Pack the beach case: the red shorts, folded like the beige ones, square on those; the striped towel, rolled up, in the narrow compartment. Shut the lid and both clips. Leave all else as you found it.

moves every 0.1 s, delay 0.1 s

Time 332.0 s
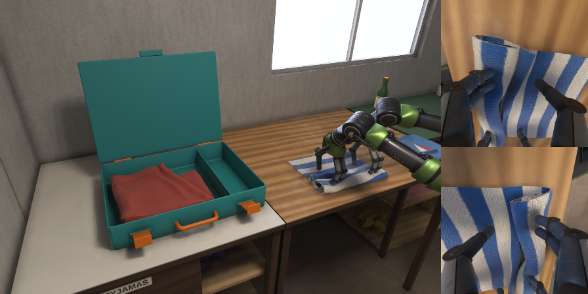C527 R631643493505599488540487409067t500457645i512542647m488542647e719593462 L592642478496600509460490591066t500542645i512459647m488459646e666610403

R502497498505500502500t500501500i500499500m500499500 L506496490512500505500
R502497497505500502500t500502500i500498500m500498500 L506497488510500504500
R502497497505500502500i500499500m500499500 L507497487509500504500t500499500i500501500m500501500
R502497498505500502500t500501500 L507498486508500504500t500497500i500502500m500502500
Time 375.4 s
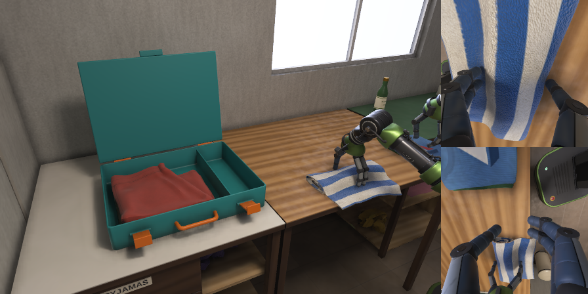C527 R681616494496600508540509409043t500469646i512530647m488529647e753620462 L613646483501600497461504592109t500563646i512437647m488437647e673618407

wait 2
Lt500499500i500501500m500501500
hold
Lt500498500i500502500m500502500
Lt500496501i500504501m500503501
Lt500497500i500503500m500503500
L501500499t500497501i500503501m500503501
L501500499501500500500t500499500i500502500m500502500
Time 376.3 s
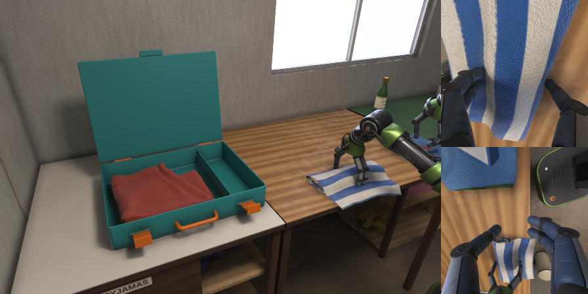C527 R681616494496600508540509409043t500469646i512530647m488529647e753620462 L613646483501600497461503592104t500561646i512440647m488440647e673618407

Lt500498500
Lt500499500
Lt500499500i500501500m500501500
Lt500498500i500502500m500502500
hold
Lt500497500i500502500m500502500
L501500499i500502500m500502500
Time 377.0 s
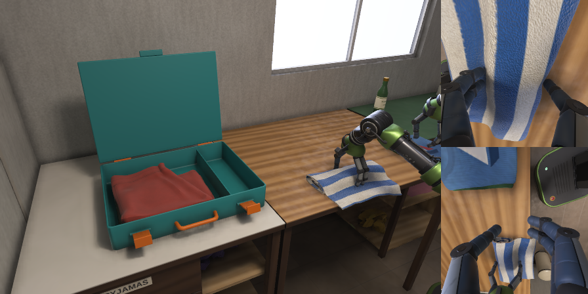C527 R681616494496600508540509409043t500469646i512530647m488529647e753620462 L613646483501600498461503592097t500557646i512444647m488443647e673618406

Lt500497500i500502500m500503500
Li500503500
Lt500497500m500503500
Li500503500
L501499500501500501500t500497500i500503500m500503500
Li500503500
Lt500497500i500503500m500503500
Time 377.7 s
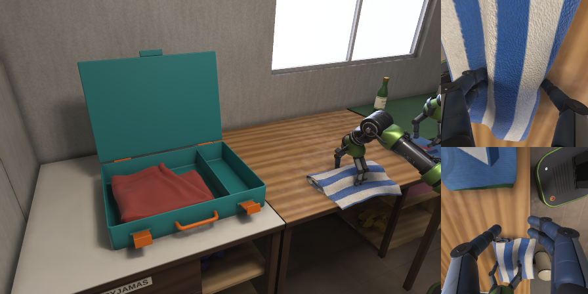C527 R681616494496600508540509409043t500469646i512530647m488529647e753620462 L613647483501600498460502592088t500553646i512448647m488447647e673618406

Lt500497500i500503500m500503500
Lt500497500i500503500m500503500
L501498500t500497500i500503500m500503500
Lt500497500i500503500m500503500
Lt500497500i500503500m500503500
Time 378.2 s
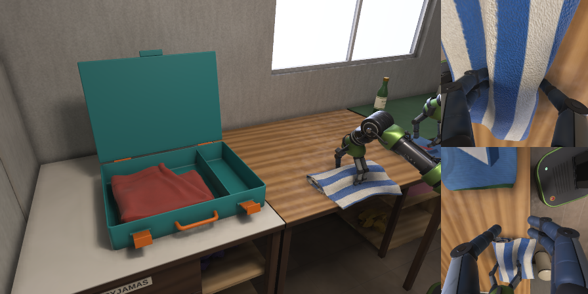C527 R681616494496600508540509409043t500469646i512530647m488529647e753620462 L613646483501600498460502592080t500549646i512452647m488451647e674619406

L501498499t500497500i500503500m500503500
Lt500497500i500503500m500503500
L500497499t500497500i500503500m500503500
Lt500497500i500503500m500503500
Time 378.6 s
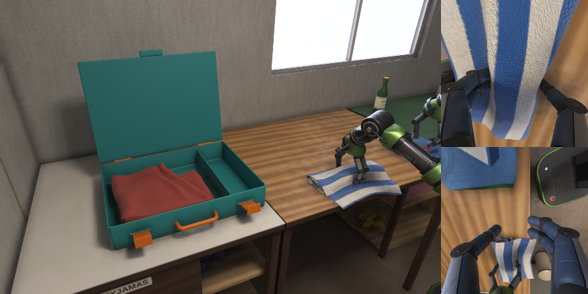C527 R681616494496600508540509409043t500469646i512530647m488529647e753620462 L613646483500600498460502592074t500546646i512455647m488454647e673619406

L501497500t500497500i500503500m500503500
L501497500501500500500t500497500i500504500m500503500
L501497500t500497500m500503500
L501497500t500497500i500503500m500503500
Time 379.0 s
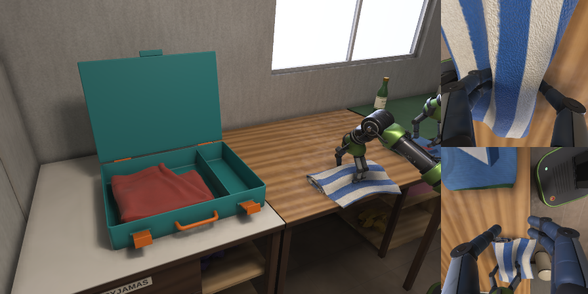C527 R681616494496600508540509409043t500469646i512530647m488529647e753620462 L613645483501600499460501592068t500542646i512458647m488457647e673618406

L501497500t500497500i500503500m500504500
L501496500i500504500
L501496499t500497500m500504500
L501496499i500504500
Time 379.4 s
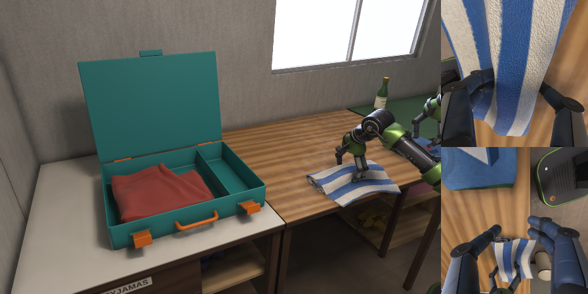C527 R681616494496600508540509409043t500469646i512530647m488529647e753620462 L613644483501600499460501592061t500540646i512461647m488461647e673618406

L501497499501500501500t500497500m500503500
Lt500497500i500504500m500503500
Lt500497499m500504499
L501499500500500500500t500497499i500503499
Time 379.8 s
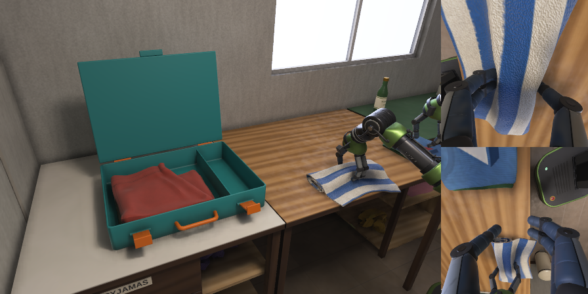C527 R681616494496600508540509409043t500469646i512530647m488529647e753620462 L613644483500600500460500592055t500536646i512465647m488464647e673619406

Li500502500
Lt500499500i500502500m500502500
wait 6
Lt500501500i500499500m500499500
Lt500502500i500498500m500498500
Li500497500
L500498500t500500501i500499500m500500501
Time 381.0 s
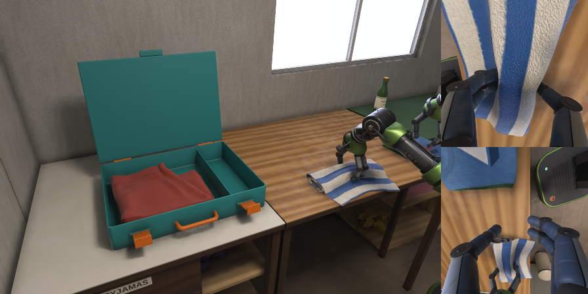C527 R681616494496600508540509409043t500469646i512530647m488529647e753620462 L613644483500600500460500592052t500535645i512466647m488466646e673618406

Lt500499500
L501498500i500501500
L501498499t500496500i500503500m500503500
L501497499t500497500
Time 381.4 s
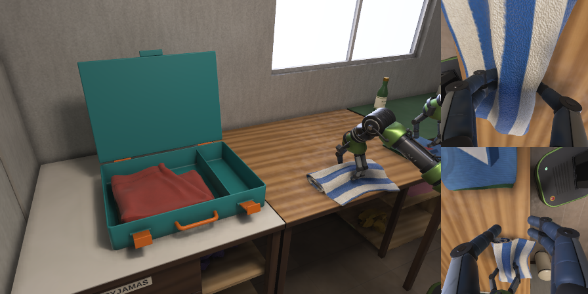C527 R681616494496600508540509409043t500469646i512530647m488529647e753620462 L613643483500600500460500592052t500535645i512466647m488466647e673618406

L501497499t500497500i500503500
L501496500t500497499i500504499m500503499
L501496500m500503499
L501496500t500497500i500503500m500503500
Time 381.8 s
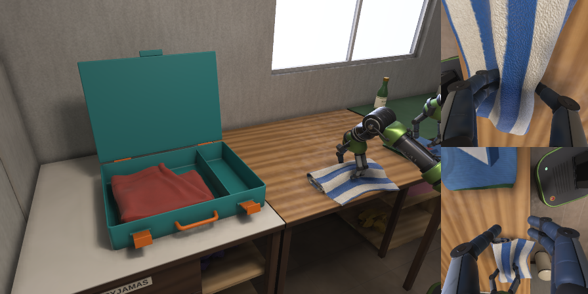C527 R681616494496600508540509409043t500469646i512530647m488529647e753620462 L613642483500600500460500592044t500531645i512470646m488469646e673618406

L501495500
L501494500t500498500i500502500m500502500
L501493500t500498500i500503500m500503500
L501493499t500498500
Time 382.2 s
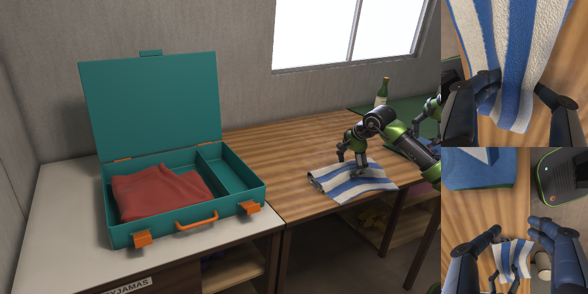C527 R681616494496600508540509409043t500469646i512530647m488529647e753620462 L613641483500600500460500592040t500529645i512471646m488471647e673618407

L501494499t500498500m500503500
L501494499t500498500i500502500
L501493500t500498500i500502500m500502500
L501492500t500498500i500503500m500502500
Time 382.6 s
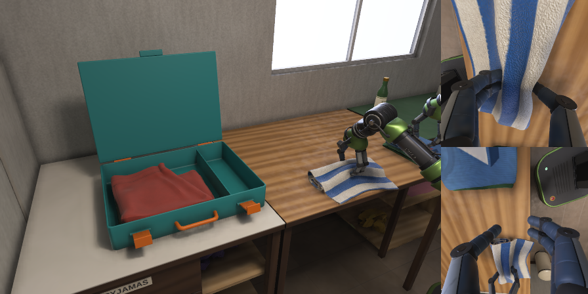C527 R681616494496600508540509409043t500469646i512530647m488529647e753620462 L613639483500600500460500592036t500527645i512474646m488474647e672618407

L501490500t500498500
L501488500
L501485500m500501500
L501483499
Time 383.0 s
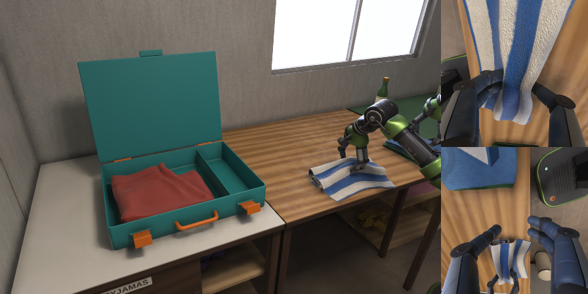C527 R681616494496600508540509409043t500469646i512530647m488529647e753620462 L613636483500600500460500592032t500525645i512476646m488475647e672618408

L501481499
L501480499
L501480500
L501479500
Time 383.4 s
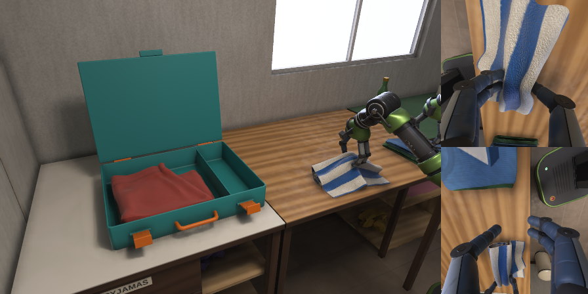C527 R681616494496600508540509409043t500469646i512530647m488529647e753620462 L613629483500600500460500592032t500525645i512476646m488475647e670617410

L501481500
L501482499
L501484500
L501486500
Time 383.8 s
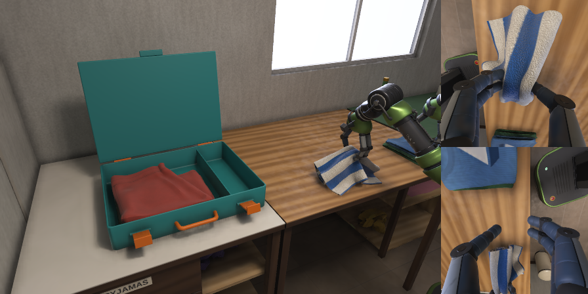C527 R681616494496600508540509409043t500469646i512530647m488529647e753620462 L613622483500600500460500592032t500525645i512476646m488475647e667615413

L501490500t500501500
L501493499
hold
L500497500
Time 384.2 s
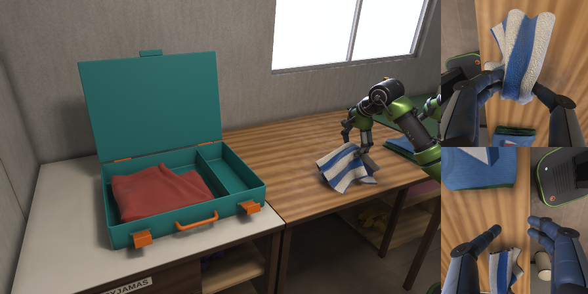C527 R681616494496600508540509409043t500469646i512530647m488529647e753620462 L613620483500600500461500592033t500526645i512476646m488475647e666615414

Lt500499500
hold
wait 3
L502501499
L502504498499500500500
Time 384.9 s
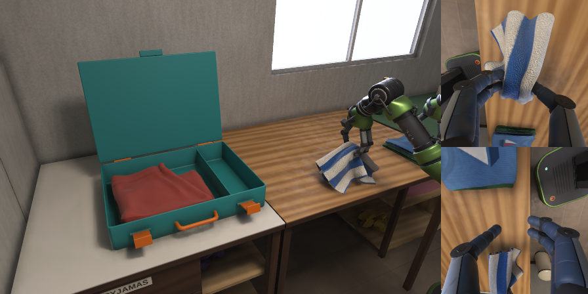C527 R681616494496600508540509409043t500469646i512530647m488529647e753620462 L613620483500600500460500592033t500525645i512476646m488475647e666614414

L502508498
L502511498
L502514498499500499500
L502517497498500499500
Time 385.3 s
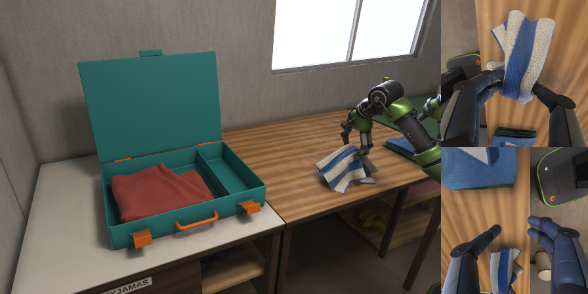C527 R681616494496600508540509409043t500469646i512530647m488529647e753620462 L613622483500600499460501592033t500525645i512476646m488475647e667615413

L501518498497500499500
L501519499496500499500
L501518500493500497500
L501517500490500496500
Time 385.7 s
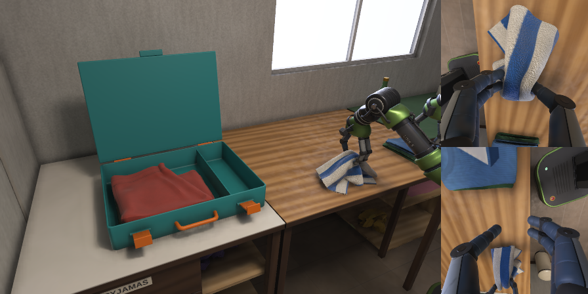C527 R681616494496600508540509409043t500469646i512530647m488529647e753620462 L614629482502600496460505592033t500525645i512476646m488475647e668616412

L500514501488500495500
L500512502488500495500
L500509502488500495500
L500507503488500495500
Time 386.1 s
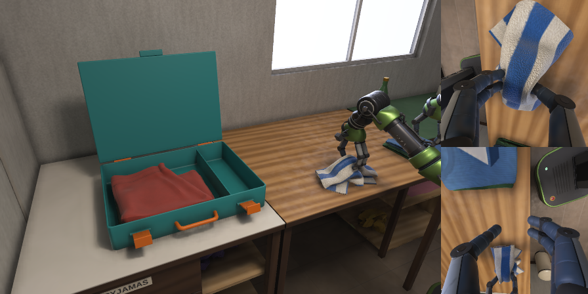C527 R681616494496600508540509409043t500469646i512530647m488529647e753620462 L613634482508598483461519590032t500525645i512476646m488475647e666614416

L499505504488500495500
L499504504488500495500
L498504505488500495500
L498504505488500495500
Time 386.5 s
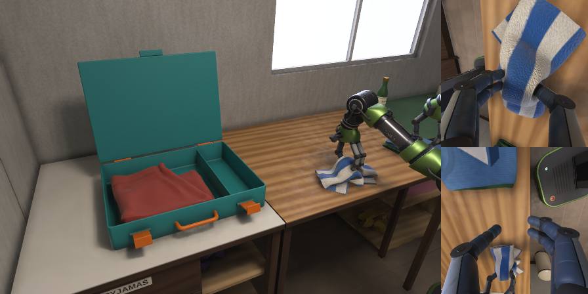C527 R681616494496600508540509409043t500469646i512530647m488529647e753620462 L613637483515593467463536586032t500525645i512476646m488475647e661609424

L498504505487500495500
L499504506487500495500
L499503506488500495500
L499503505488500495500
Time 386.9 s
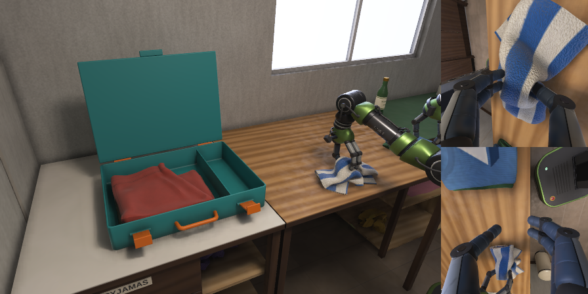C527 R681616494496600508540509409043t500469646i512530647m488529647e753620462 L612638485520585452466552578032t500525645i512476646m488475647e657603432

L498503505488500495500
L498504505488500495500
L498504506488500495500
L498504507488500495500
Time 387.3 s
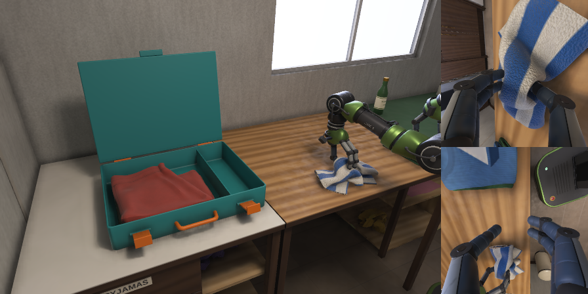C527 R681616494496600508540509409043t500469646i512530647m488529647e753620462 L611640487526576440470565570032t500525645i512476646m488475647e652596439

L498503506489500496500
L499502505491500497500
L500501503494500497500
L500500502496500498500
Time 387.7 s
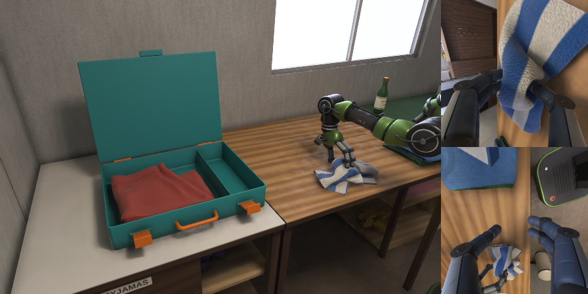C527 R681616494496600508540509409043t500469646i512530647m488529647e753620462 L611641488529567431473575561032t500525645i512476646m488475647e649589445

L500499500498500499500
L500499500
hold
hold
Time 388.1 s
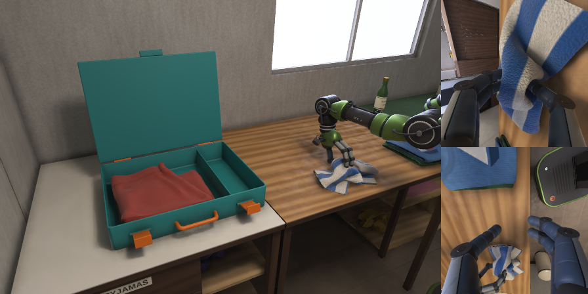C527 R681616494496600508540509409043t500469646i512530647m488529647e753620462 L611641489531563429475578558032t500525645i512476646m488475647e648585448

hold
L501499498501500501500
L502498497503500502500
L502497496506500503500
L503495494509500504500
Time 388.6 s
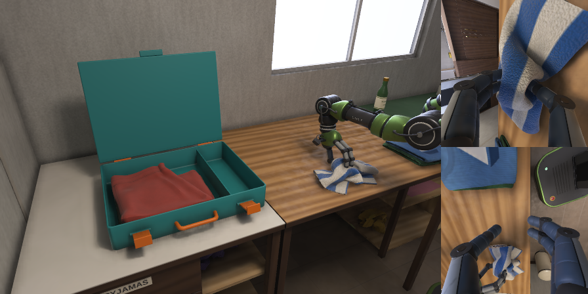C527 R681616494496600508540509409043t500469646i512530647m488529647e753620462 L611641489530564430474577559032t500525645i512476646m488475647e648586447

L504494492512500504500
L505493491514500505500
L504493492515500506500
L504493492515500507500
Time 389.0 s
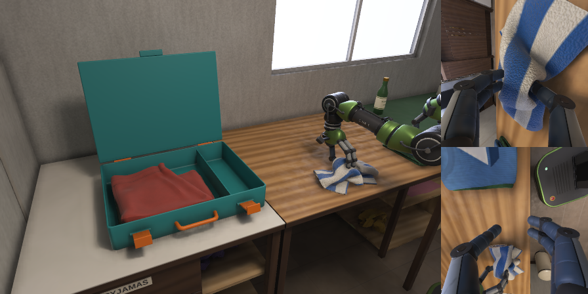C527 R681616494496600508540509409043t500469646i512530647m488529647e753620462 L611639487527575439470566569032t500525645i512476646m488475647e652596439

L504494493514500507500
L504495493514500506500
L504496493515500506500
L503496493515500506500
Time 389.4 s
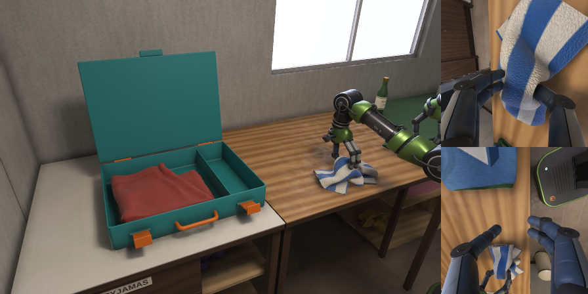C527 R681616494496600508540509409043t500469646i512530647m488529647e753620462 L612638485520587454466550579032t500525645i512476646m488475647e658604430

L503496493515500506500
L503496494515500506500
L503497495515500507500
L503498495515500507500
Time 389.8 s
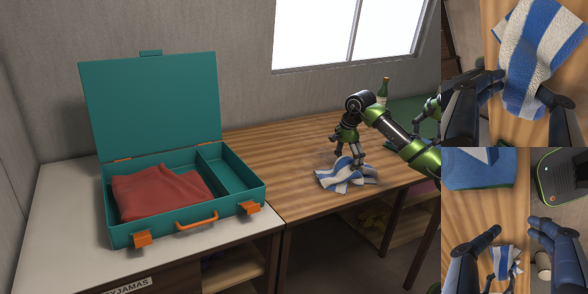C527 R681616494496600508540509409043t500469646i512530647m488529647e753620462 L613637483513595471463532587032t500525645i512476646m488475647e662611421

L503499496513500506500t500501500i500499500m500499500
L502501497512500505500t500503500i500497500m500497500
L502502498511500504500t500507500i500493500m500494500
L502503497510500504500t500504500i500496500m500496500
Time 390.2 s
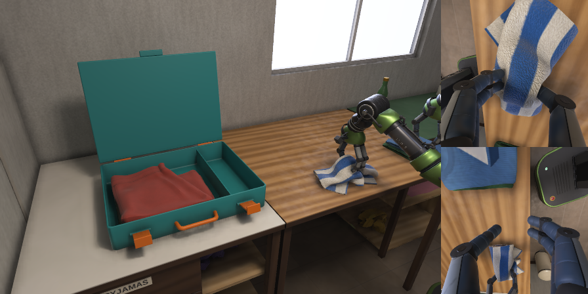C527 R681616494496600508540509409043t500469646i512530647m488529647e753620462 L613637482505599487461514591034t500526645i512475646m488475647e668615413

L502502498509500504500t500507500i500493500m500494500
L501502498507500503500t500504500i500496500
Lt500506500i500494500m500494500
hold
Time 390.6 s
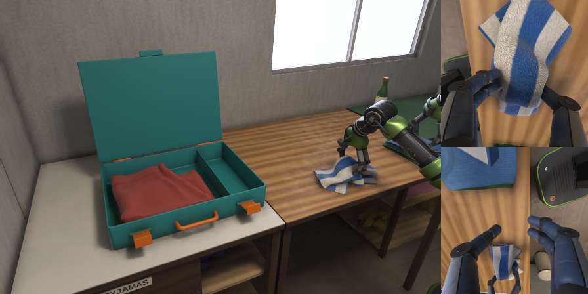C527 R681616494496600508540509409043t500469646i512530647m488529647e753620462 L614638482500600499460501592048t500533645i512468646m488468647e672618408

L501500500
Lt500504500i500496500m500496500
hold
Lt500502500
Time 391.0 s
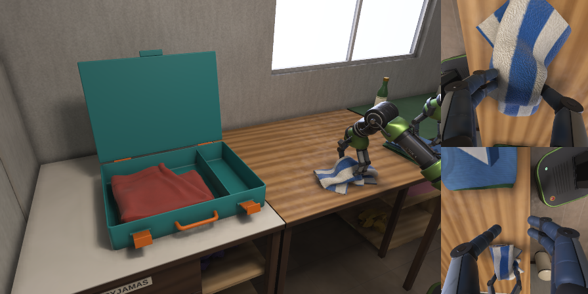C527 R681616494496600508540509409043t500469646i512530647m488529647e753620462 L613638482500600500460500592056t500538645i512464646m488464647e672618407

hold
Lt500503500i500497500m500497500
Li500497500m500497500
hold
L501500499
Lt500503500i500496500m500497500
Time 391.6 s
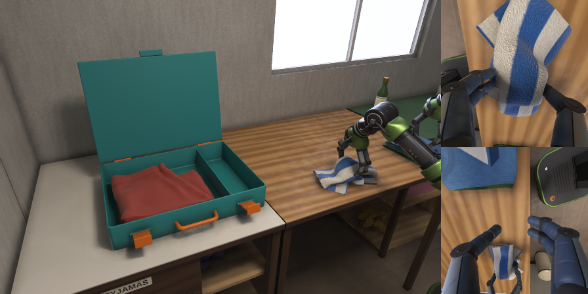C527 R681616494496600508540509409043t500469646i512530647m488529647e753620462 L614638482500600500460500592065t500542645i512460646m488460647e672618407

Lm500497500
hold
Li500499500
Lt500503500i500497500m500497500
hold
Li500498500
hold
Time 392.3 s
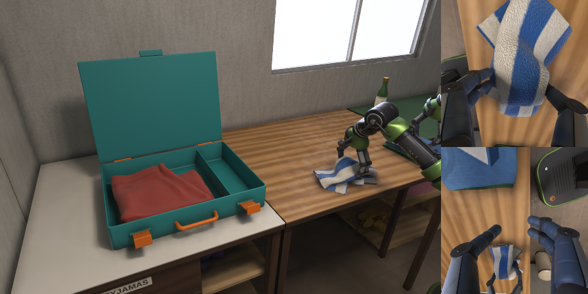C527 R681616494496600508540509409043t500469646i512530647m488529647e753620462 L614638482500600500460500592075t500547645i512454646m488455647e672618407

Lt500503500i500497500m500496500
Lm500497500
hold
Lm500499500
Lt500503500i500497500m500497500
hold
hold
L501500500
Lt500503500i500497500m500497500
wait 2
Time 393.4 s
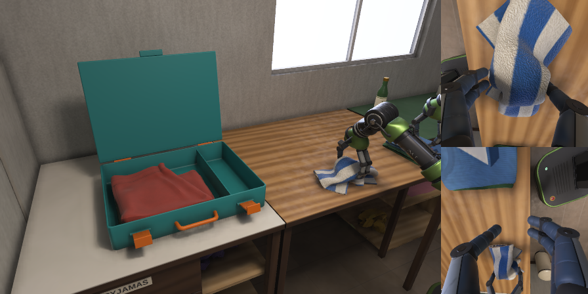C527 R681616494496600508540509409043t500469646i512530647m488529647e753620462 L614638482500600500460500592088t500553645i512448647m488448647e672618407

hold
Lt500503500i500497500m500497500
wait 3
Lt500503500i500497500m500496500
L501496499
L501492499t500504500i500496500m500496500
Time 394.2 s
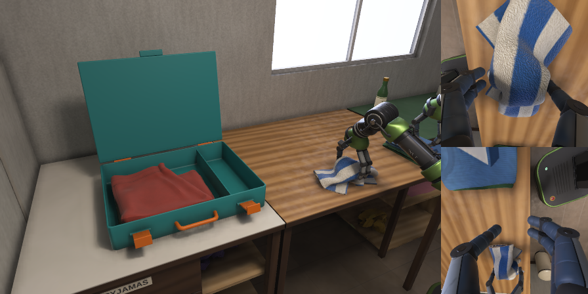C527 R681616494496600508540509409043t500469646i512530647m488529647e753620462 L614638482500600500460500592098t500558645i512443647m488443647e673618407

L501487500t500503500i500496500m500497500
L501484500t500504500i500496500m500496500
L501482500t500504500i500496500m500496500
L500481500t500504500i500496500m500496500
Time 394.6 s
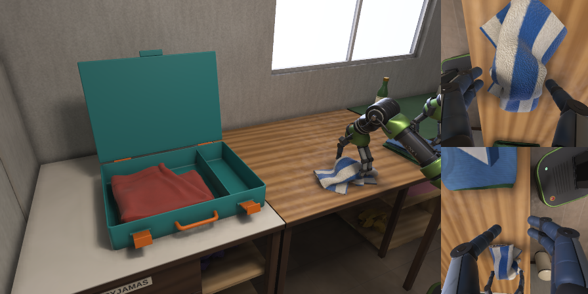C527 R681616494496600508540509409043t500469646i512530647m488529647e753620462 L614634482500600500460500592108t500564645i512438647m488438647e671618408

L499480499t500503500i500496500m500496500
L497479497t500503500i500497500m500497500
L493479494i500498500
L488480492t500502500i500498500m500498500
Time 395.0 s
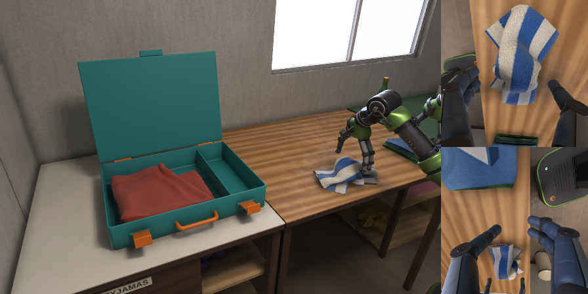C527 R681616494496600508540509409043t500469646i512530647m488529647e753620462 L613627482500600500460500592116t500567645i512434647m488434647e669617410

L483483490
L481485489
L478488489
L477491489t500501500i500499500m500499500
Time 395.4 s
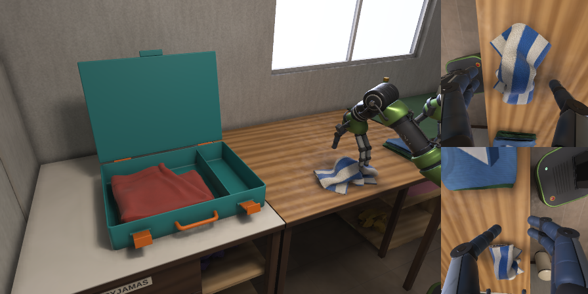C527 R681616494496600508540509409043t500469646i512530647m488529647e753620462 L607622478500600500460500592119t500569645i512432647m488432647e665615412

L476493489
L477495489
L479496490
L482497492
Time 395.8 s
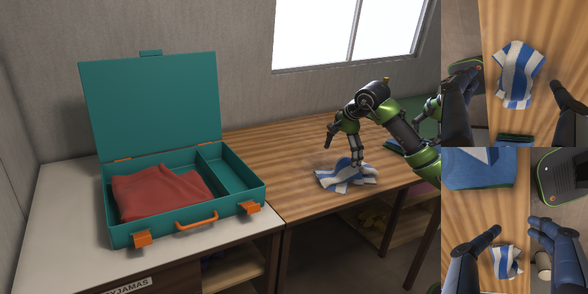C527 R681616494496600508540509409043t500469646i512530647m488529647e753620462 L598620474500600500460500592122t500570645i512431647m488431647e660613413

L487498494
L490498495
hold
hold
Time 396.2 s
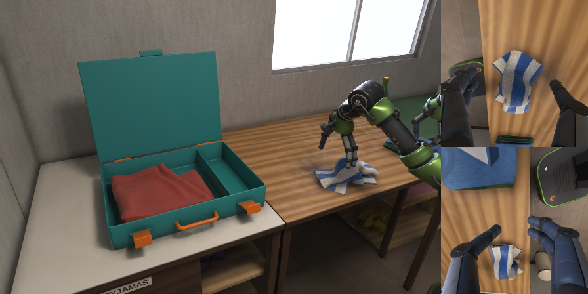C527 R681616494496600508540509409043t500469646i512530647m488529647e753620462 L593619472500600500460500592122t500570645i512431647m488431647e657612413

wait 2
R499500500t500499500i500501500m500502500 L501500500
R496500500t500497500i500503500m500503500 L501501501500501500500
R492500500499500500500 L500502501500502500500
R489501499t500497500i500503500m500503500 L500502502500503500500
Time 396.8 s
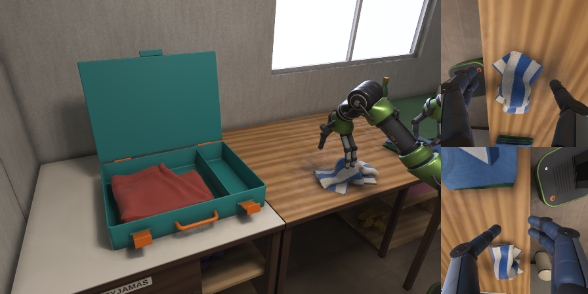C527 R681616494497600508540509409045t500468646i512531647m488531647e753620462 L593619472500600500461500592122t500570645i512431647m488431647e656612413

R486502499499499499500t500497500i500503500m500503500 L500503503500504501500
R483502499499499499500t500497500i500503500m500504500 L500504503500504501500t500501500i500499500m500499500
R482502500498499499500t500496500i500504500m500505500 L500505504500504500500
R482502500 L500505504500504500500
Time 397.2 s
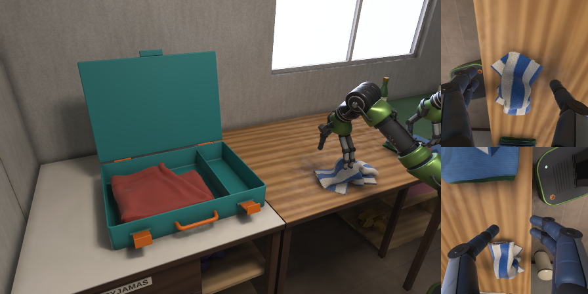C527 R676617493498600507540507409052t500465646i512534647m488534647e749619463 L592621473500600500465500594122t500570645i512431647m488431647e656612413

R483503500498499500500t500495500i500505500m500505500 L500505504500505500500
R483503500 L501504503500505500500
R483503499499499500500t500495500i500505500m500505500 L501504503500505500500
R483503499499499500500i500504500 L501504503500504500500
